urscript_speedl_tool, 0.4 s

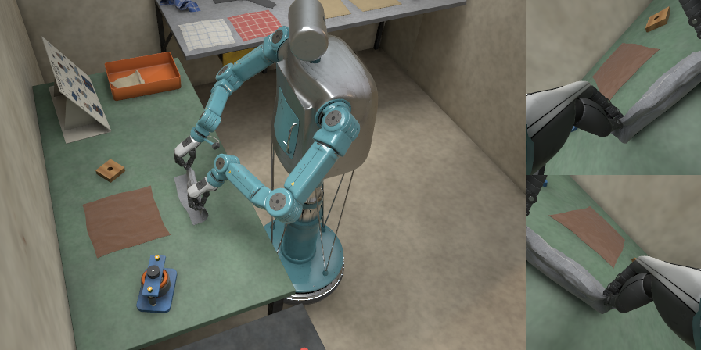R -249 1437 1372, 0 100 1, -95 0 -32, 0, tips 13 37 124, 21 47 125, 4 49 125. L -183 1438 1179, 0 100 -1, 95 0 32, 0, tips 14 -39 124, 22 -50 125, 4 -49 125. Base. Camera 1512, 2 73 68, 100 -3 0

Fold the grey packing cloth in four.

speedl(in_tool([0.000, -0.078, 0.053, -0.01, 0.02, 0.00]), a=5) # right
rq_move(255) # right
set_thumb([0.000, 0.000, 0.000]) # right
set_index([0.000, 0.000, 0.000]) # right
set_middle([0.000, 0.000, 0.000]) # right
speedl(in_tool([0.000, 0.077, 0.051, 0.00, 0.00, 0.00]), a=5) # left
rq_move(255) # left
set_thumb([0.000, 0.000, 0.000]) # left
set_index([0.000, 0.000, 0.000]) # left
set_middle([0.000, 0.000, 0.000]) # left
set_base([0.000, 0.000, 0.000])
